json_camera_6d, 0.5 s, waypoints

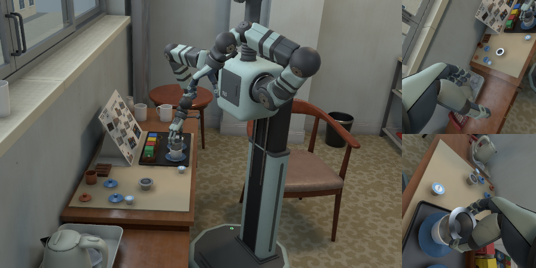R -127 34 2125, -5 91 42, -51 33 -79, 64, tips 13 2 104, 20 79 105, 5 78 105, -8 36 47. L 16 -136 1428, 12 92 36, 93 3 -38, 70, tips 13 2 105, 17 -81 105, 3 -81 105, -11 -81 102. Base. Camera 1678, 4 -91 -42
{"right": {"position": [-0.127, 0.034, 2.125], "rotation": [0.859, 0.255, -0.444, -0.509, 0.333, -0.794], "gripper": 0.064, "thumb": [0.013, 0.002, 0.104], "index": [0.020, 0.079, 0.105], "middle": [0.005, 0.078, 0.105], "ring": [-0.008, 0.036, 0.047]}, "left": {"position": [0.016, -0.136, 1.428], "rotation": [0.359, -0.384, 0.851, 0.925, 0.026, -0.378], "gripper": 0.070, "thumb": [0.013, 0.002, 0.105], "index": [0.017, -0.081, 0.105], "middle": [0.003, -0.081, 0.105], "ring": [-0.011, -0.081, 0.102]}, "base": [0.000, 0.000, 0.000]}

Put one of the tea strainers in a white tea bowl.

{"right": {"position": [-0.128, 0.068, 2.140], "rotation": [0.859, 0.256, -0.444, -0.510, 0.334, -0.793], "gripper": 0.049, "thumb": [0.013, 0.010, 0.105], "index": [0.020, 0.075, 0.106], "middle": [0.005, 0.073, 0.104], "ring": [-0.008, 0.036, 0.047]}, "left": {"position": [0.016, -0.136, 1.428], "rotation": [0.359, -0.384, 0.851, 0.925, 0.027, -0.378], "gripper": 0.071, "thumb": [0.012, 0.003, 0.105], "index": [0.017, -0.081, 0.105], "middle": [0.004, -0.081, 0.105], "ring": [-0.010, -0.081, 0.102]}, "base": [0.000, 0.000, 0.000]}
